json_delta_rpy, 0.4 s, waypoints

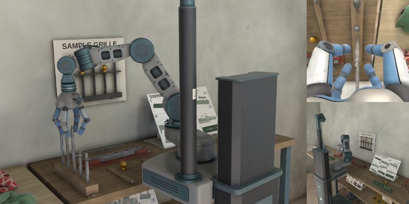R 454 298 217, 0 0 -100, 77 64 0, 52, tips 0 -36 157, 35 0 157, 0 36 157, -36 0 157. Base. Camera -860 964 600, 76 -63 -19, -64 -77 -2

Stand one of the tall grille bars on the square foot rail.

{"arm": {"position": {"x": 0.6, "y": -2.0, "z": 1.0}, "grip": 0.23, "thumb": {"thumb_x": 0.0, "thumb_y": 9.1, "thumb_z": 0.0}, "index": {"index_x": -8.7, "index_y": 0.0, "index_z": 0.0}, "middle": {"middle_x": 0.0, "middle_y": -6.9, "middle_z": 0.0}, "ring": {"ring_x": 8.0, "ring_y": 0.0, "ring_z": 0.0}}}
